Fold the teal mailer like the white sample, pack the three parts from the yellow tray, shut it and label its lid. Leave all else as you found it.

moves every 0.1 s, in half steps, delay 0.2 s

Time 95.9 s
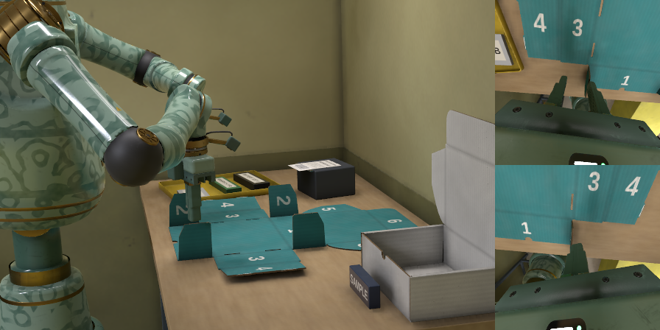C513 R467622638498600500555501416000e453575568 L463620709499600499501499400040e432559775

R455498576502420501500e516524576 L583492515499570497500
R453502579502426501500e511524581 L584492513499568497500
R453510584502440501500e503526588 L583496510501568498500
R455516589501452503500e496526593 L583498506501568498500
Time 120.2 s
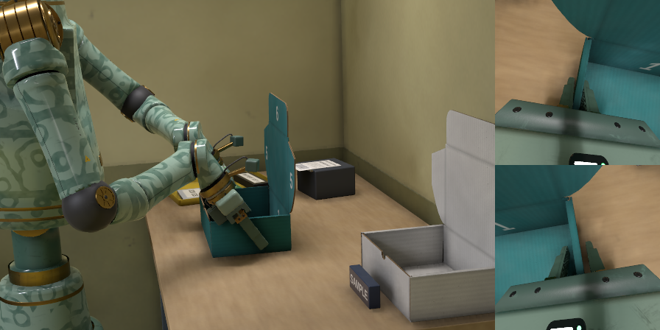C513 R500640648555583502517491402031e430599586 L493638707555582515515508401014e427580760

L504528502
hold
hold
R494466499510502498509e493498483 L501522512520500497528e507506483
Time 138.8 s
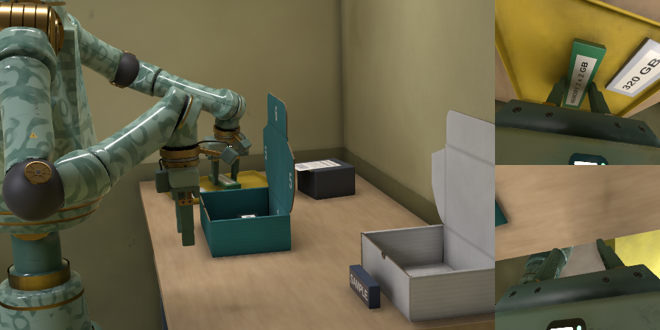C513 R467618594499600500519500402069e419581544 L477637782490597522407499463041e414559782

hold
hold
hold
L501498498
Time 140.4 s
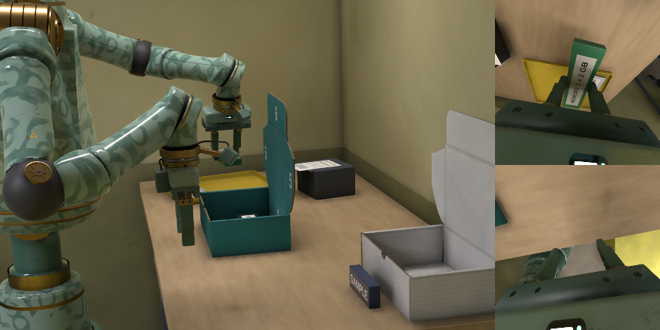C513 R467618594499600500519500402069e419581544 L480614742493597524404500473041e429553776

L518500376500510500500
L514500376498510499500
L507504377498508499500
L498508379e538514407
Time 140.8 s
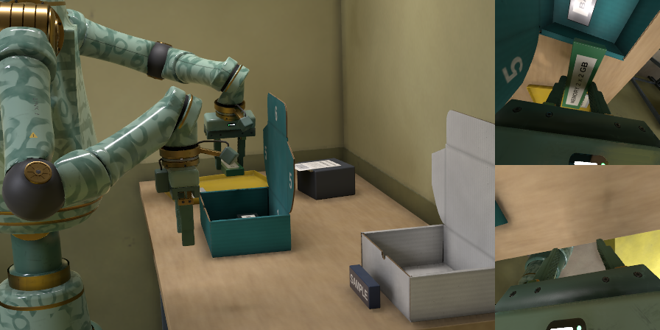C513 R467618594499600500519500402069e419581544 L484614715494597524402499479041e443554760

L492518387500504500500
L483540407
L479560432
L482570466
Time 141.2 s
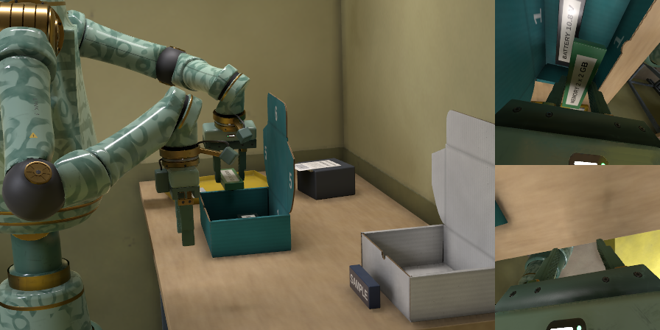C513 R467618594499600500519500402069e419581544 L484616690495597524401499484041e452556740

L490570490
L495570502
L496568503
L499552502
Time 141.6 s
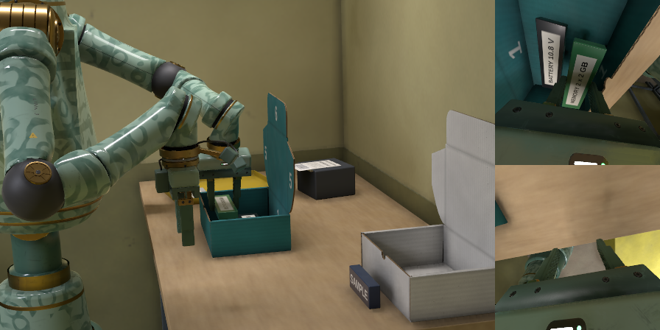C513 R467618594499600500519500402069e419581544 L481629680495597524401499484041e450565731

L499532502499502497506
L499514502
hold
hold
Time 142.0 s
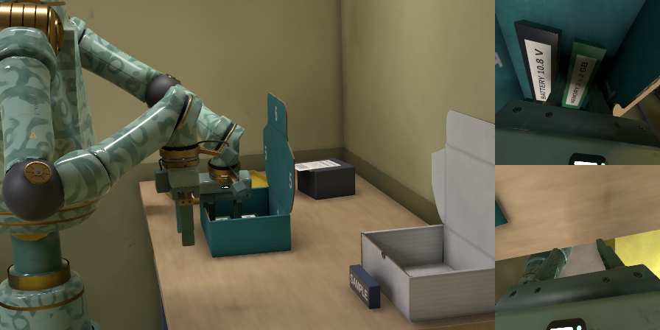C513 R467618594499600500519500402069e419581544 L480641680495597524401499485043e446571728

hold
hold
L500474500
L500446500
L507414504
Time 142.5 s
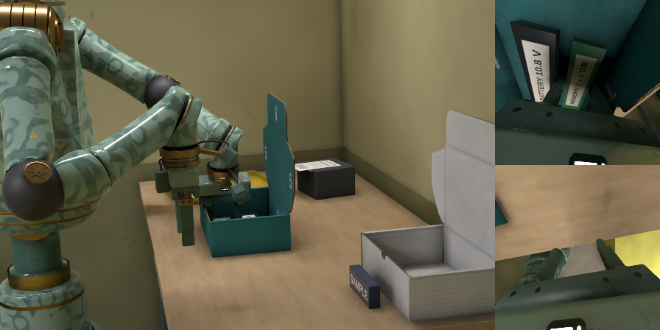C513 R467618594499600500519500402069e419581544 L480641681496597524401500485047e446571729

L513392514499498502500
L516400538
L513424566
L503456597502498501500e484474582
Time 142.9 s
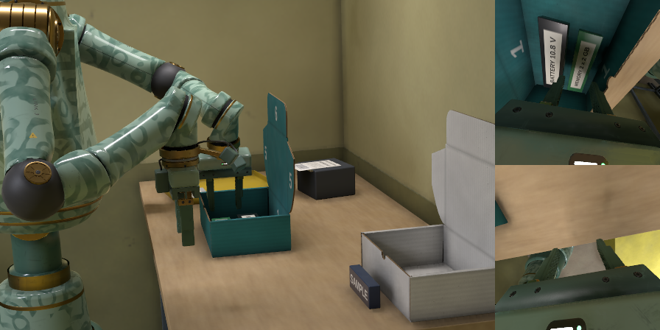C513 R467618594499600500519500402069e419581544 L482625682496597523401500485047e451562733

L491480620e464490598
L475492632501496503500e447496608
L465496633
L458500630500496500500
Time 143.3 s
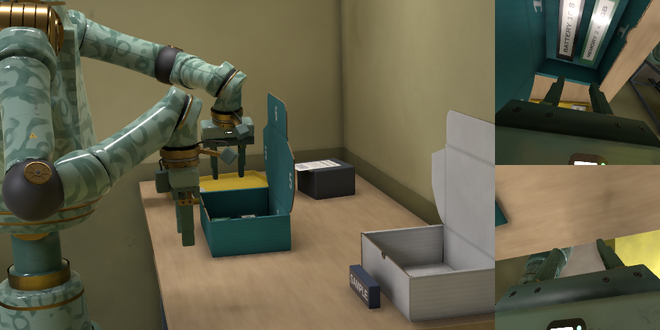C513 R467618594499600500519500402069e418581544 L483614700496597523401500484047e448556750

L453500627500494500500
L448500628
L447502626502496501540
L447512621502494501540
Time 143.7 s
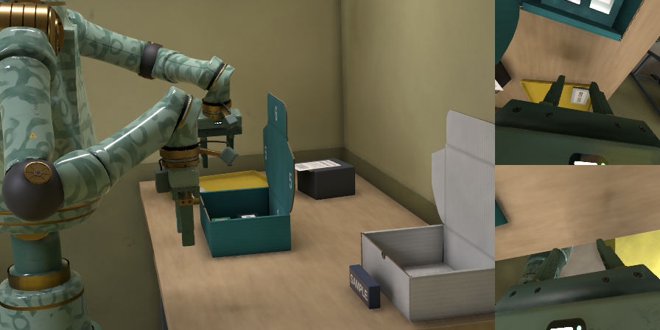C513 R467618594499600500519500402069e418581544 L475613728495597523402500480047e432554772

L449524613502494501539
L449548604
L452562590502498501500
L471544555500498500500
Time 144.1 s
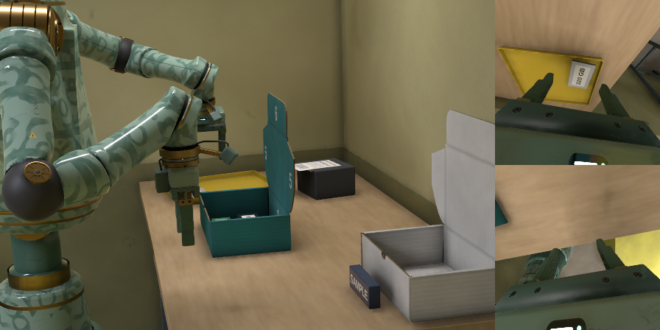C513 R467618594499600500519500402069e418581544 L464616754494597523403500477088e412551787

L490516519500498500500
hold
hold
hold
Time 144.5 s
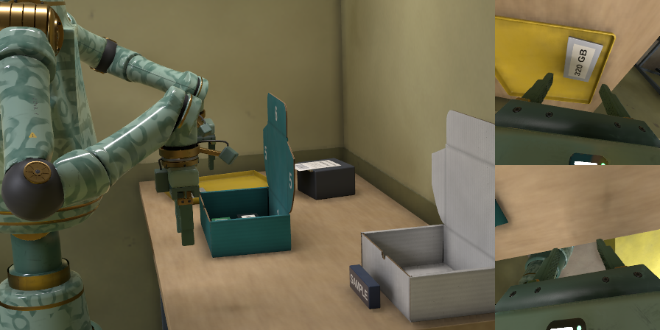C513 R467618594499600500519500402069e418581544 L457625766494597523403499476088e402551790

hold
hold
hold
hold
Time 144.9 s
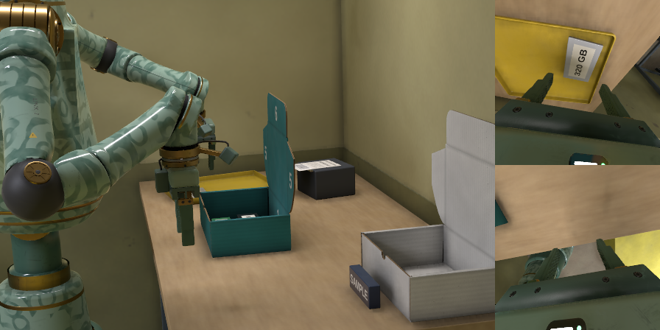C513 R467618594499600500519500402069e419581544 L457625766493597523403499475088e402551790

L495518513500500500496
L493538526
L493552521
L498552508
L500542500
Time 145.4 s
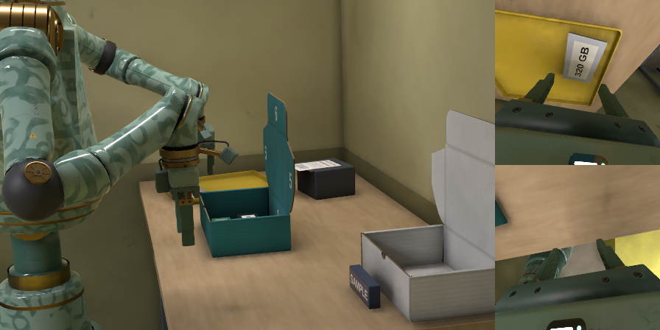C513 R467618594499600500519500402069e419581544 L457630769493597523403499475084e401552790

L499530497
L501522498
L500518500
L500510500
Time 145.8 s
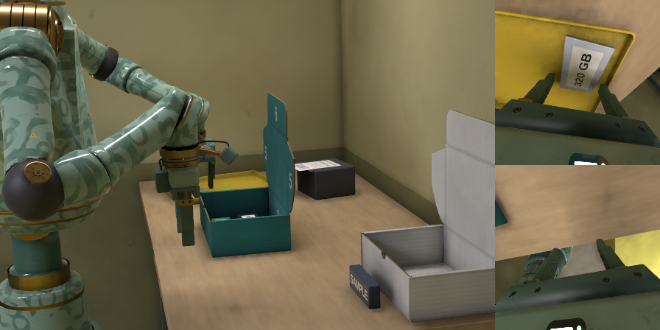C513 R467618594499600500519500402069e419581544 L457639769493597523403499475084e401556789

hold
hold
L498500499500500500496
hold
L500500500500500500496
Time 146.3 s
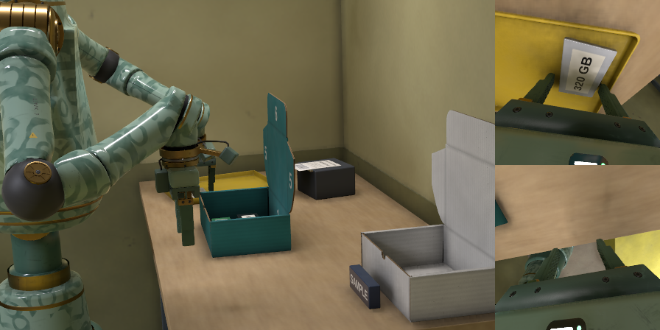C513 R467618594499600500519500402069e419581544 L457641769493597523403499475084e402557788

hold
L500498500500500500496
hold
L500498500500500500496
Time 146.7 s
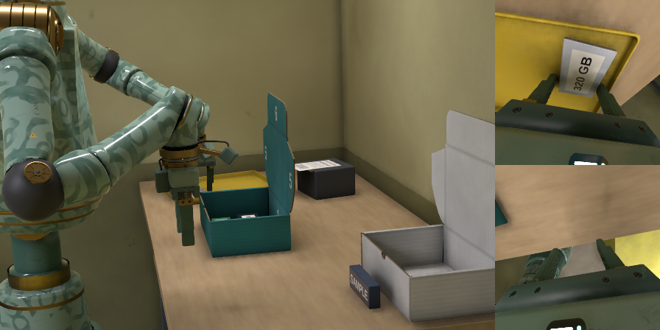C513 R467618594499600500519500402069e419581544 L457641769493597523403499475077e402557788

hold
L500500500500500500496
hold
L498496499
L498482499
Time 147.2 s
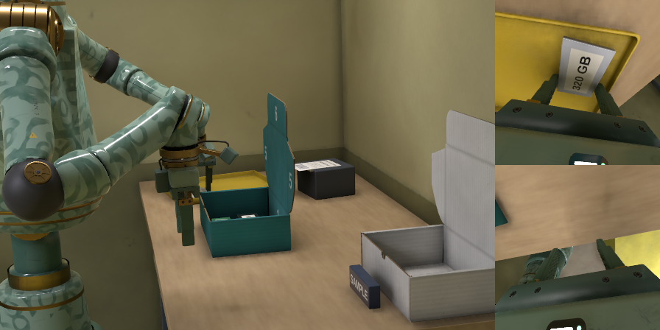C513 R467618594499600500519500402069e419581544 L457641769493597523403499476070e402557788

L500464500
L501444503
L497434505
L497454505
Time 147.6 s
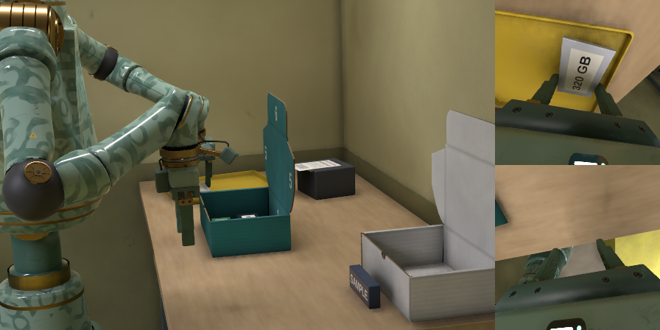C513 R467618594499600500519500402069e419581544 L457636769493597523403499476070e401556789

hold
L500498500
hold
L500492496
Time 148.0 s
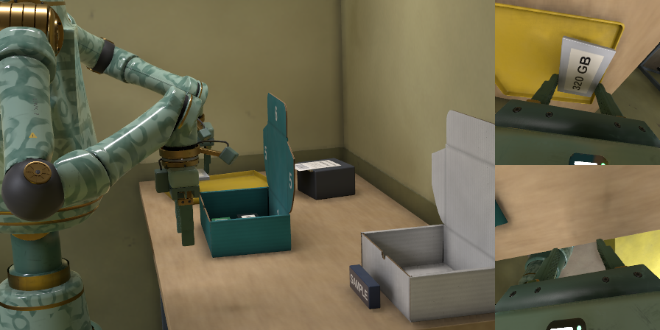C513 R467618594499600500519500402069e419581544 L456628770493597523403499476070e400551791

L509460475
L518428453500502500500
L531430428
L542450412500502500500
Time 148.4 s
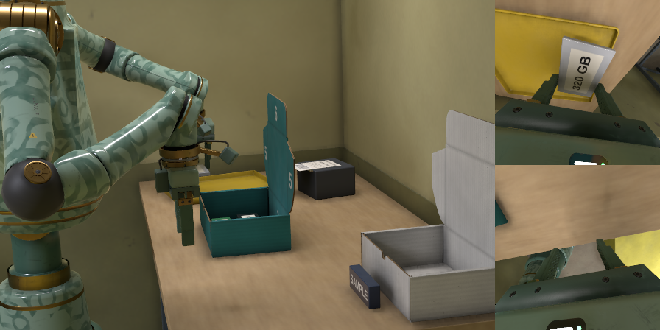C513 R467618594499600500519500402069e419581544 L458623767494597523403499476070e400551791

L550474397500504500500
L552488389500504500500
L547496385500504500500
L545498386500504500500
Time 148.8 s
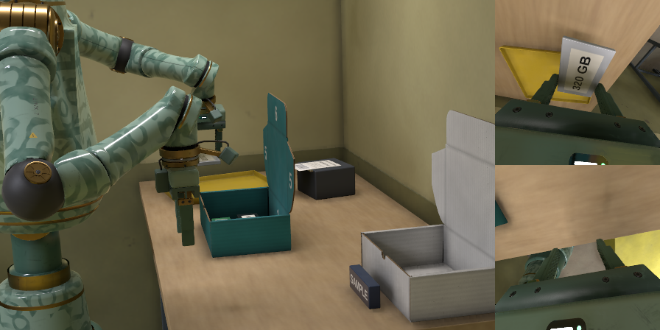C513 R467618594499600500519500402069e419581544 L467614748494597524402499478070e414551786

L546498384498504499500
L544498383498504499500e577514414
L542500382498504499500
L540502386498504499500
